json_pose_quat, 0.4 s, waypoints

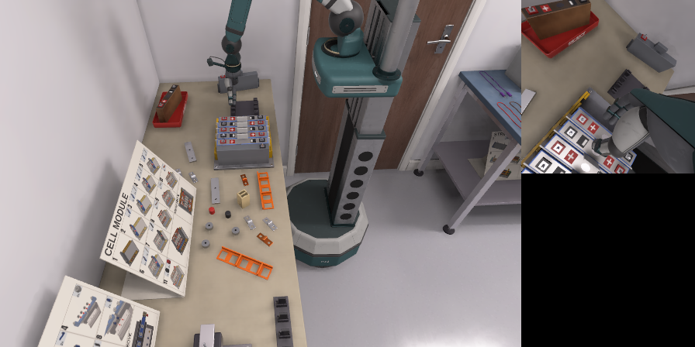R 477 -12 157, 0 60 -80, 2 -80 -60, 41, tips 15 19 124, 21 74 126, 4 74 125. Base. Camera 350 1109 936, 0 -67 -74, -100 0 -1
{"arm": {"position": [0.477, -0.012, 0.157], "rotation": [0.316, -0.949, -0.011, -0.005], "gripper": 0.041, "thumb": [0.015, 0.019, 0.124], "index": [0.021, 0.074, 0.126], "middle": [0.004, 0.074, 0.125]}, "base": [0.000, 0.000, 0.000]}

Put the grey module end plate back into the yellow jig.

{"arm": {"position": [0.474, -0.136, 0.148], "rotation": [0.264, -0.956, -0.036, -0.123], "gripper": 0.025, "thumb": [0.015, 0.026, 0.124], "index": [0.021, 0.065, 0.125], "middle": [0.004, 0.066, 0.125]}}
